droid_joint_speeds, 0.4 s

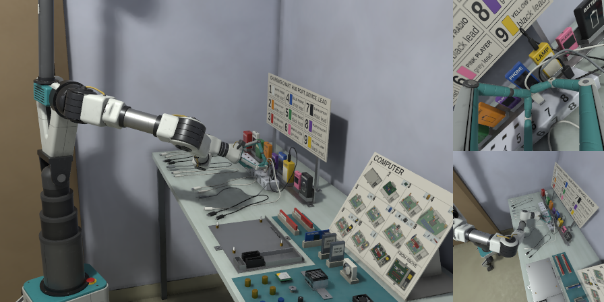R joints 81 54 -113 101 -5 -70 -81, 770 -380 70, 85 -40 -34, -43 -14 -89, 2, tips 0 -1 167, 12 3 168, -8 4 166. Torso joints 293. Base. Camera -619 -1906 796, 57 76 -31, 80 -60 1

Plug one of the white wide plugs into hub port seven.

[0.08, -0.01, 0.00, 0.03, 0.32, 0.03, -0.18, 1.00, 0.000, 0.000, 0.000, 0.000, 0.000, 0.000, 0.000, 0.000, 0.000, -0.001, 0.000, 0.000, 0.000]
